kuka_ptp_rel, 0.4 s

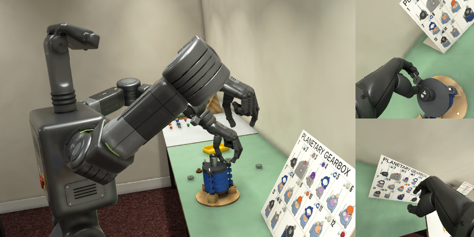R joints 143 45 -112 116 -88 102 -74, 415 -240 353, 0 0 -100, 70 -71 0, 21, tips 15 22 124, 15 72 126, 6 44 74, -10 40 66, -22 39 59. L joints 100 31 -104 96 76 -47 35, 530 35 140, 0 0 -100, -77 63 0, 26, tips 15 -26 124, 24 -67 126, 7 -67 125, -10 -42 58, -22 -41 52. Torso joints 294. Base. Camera -137 -1047 628, 40 88 -24, 89 -44 -12

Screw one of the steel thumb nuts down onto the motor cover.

R: PTP_REL {A1 0.05, A2 0.06, A3 0.02, A4 0.04, A5 0.02, A6 0.03, A7 -0.01}
L: PTP_REL {A1 1.18, A2 -8.85, A3 -0.70, A4 1.31, A5 -12.86, A6 -24.85, A7 47.48}
L: GRIP(26.7)
L: SET_ring({ring_x 0.1, ring_y -0.6, ring_z 4.7})
L: SET_little({little_x -0.6, little_y 0.2, little_z 3.9})
